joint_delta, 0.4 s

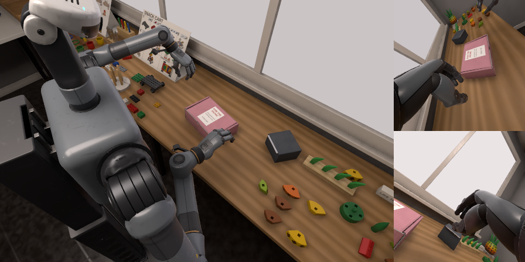R joints 3 41 -65 117 -75 -64 101, 446 -46 973, 79 6 -61, 61 5 79, 19, tips 16 29 124, 25 64 125, 6 64 124, -14 65 121. L joints 0 64 4 109 90 -73 -41, 497 383 984, 1 1 -100, -57 82 0, 30, tips 17 -23 124, 26 -70 124, 6 -71 124, -15 -70 121. Torso joints 727. Base. Camera 78 -450 1710, 32 53 -79, 86 -52 0

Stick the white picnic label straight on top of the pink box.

done
